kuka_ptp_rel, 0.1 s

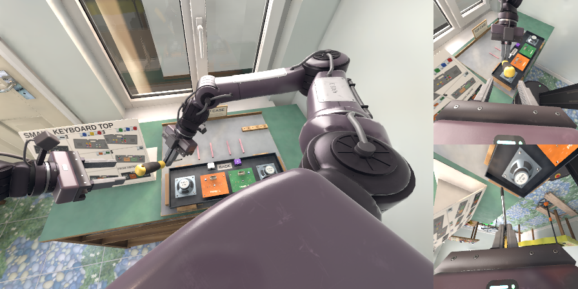R joints 79 61 -95 113 -46 17 43, 436 -90 225, 0 67 -74, -99 -12 -11, 5. L joints 76 56 -71 118 -62 16 66, 428 43 333, 0 -68 -73, -100 0 0, 54. Torso joints 772. Base. Head -39 55. Camera 111 -45 732, 44 -36 -82, -63 -77 0

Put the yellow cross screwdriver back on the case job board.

R: PTP_REL {A1 1.12, A2 0.81, A3 -1.34, A4 -1.39, A5 -1.66, A6 -0.04, A7 -9.34}
R: GRIP(0.0)
L: PTP_REL {A1 3.09, A2 -0.82, A3 -0.62, A4 0.08, A5 -5.24, A6 -0.74, A7 0.80}
